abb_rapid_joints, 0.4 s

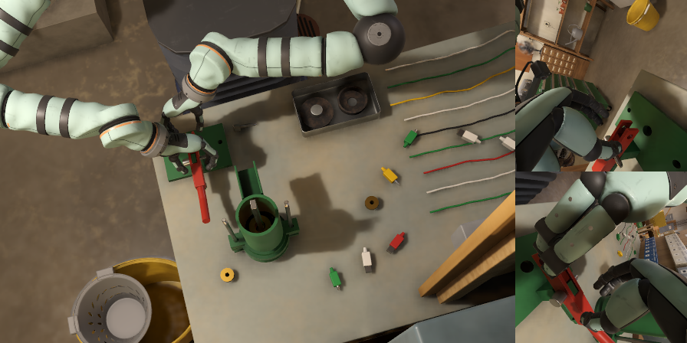R joints 53 69 -62 125 81 -47 -17, 416 -140 97, 34 0 -94, 0 100 0, 35, tips 13 16 104, 20 63 105, 5 63 105. L joints 78 20 -81 113 58 -68 37, 338 -140 104, 34 -1 -94, 4 100 1, 35, tips 13 -15 105, 20 -63 105, 5 -63 105. Torso joints 245. Base. Camera 879 -22 1303, -33 0 -94, 26 96 -9
T_ROB_R: MoveAbsJ [52.8,69.0,-62.3,124.8,81.3,-46.8,-16.8], vmax, fine, tool0;
T_ROB_R: g_MoveTo 34.8;
T_ROB_R: Set_thumb [12.9,15.8,104.1];
T_ROB_R: Set_index [19.9,63.1,105.5];
T_ROB_R: Set_middle [5.3,63.2,105.3];
T_ROB_L: MoveAbsJ [78.2,19.9,-81.4,112.6,58.4,-67.8,37.1], vmax, fine, tool0;
T_ROB_L: g_MoveTo 34.9;
T_ROB_L: Set_thumb [12.6,-15.3,104.6];
T_ROB_L: Set_index [20.4,-62.7,105.5];
T_ROB_L: Set_middle [5.1,-63.1,105.0];
Set_torso [245.5];
Set_base [0.0,0.0,0.0];

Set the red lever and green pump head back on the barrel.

T_ROB_R: MoveAbsJ [52.8,69.0,-62.3,124.8,81.4,-46.7,-16.9], vmax, fine, tool0;
T_ROB_R: g_MoveTo 34.9;
T_ROB_R: Set_thumb [13.1,15.6,104.1];
T_ROB_R: Set_index [19.9,62.9,105.4];
T_ROB_R: Set_middle [5.3,63.4,105.3];
T_ROB_L: MoveAbsJ [77.5,19.7,-81.6,112.1,57.1,-67.1,36.5], vmax, fine, tool0;
T_ROB_L: g_MoveTo 34.7;
T_ROB_L: Set_thumb [12.7,-15.9,105.1];
T_ROB_L: Set_middle [5.1,-62.8,105.7];
Set_base [0.2,-0.2,0.0];
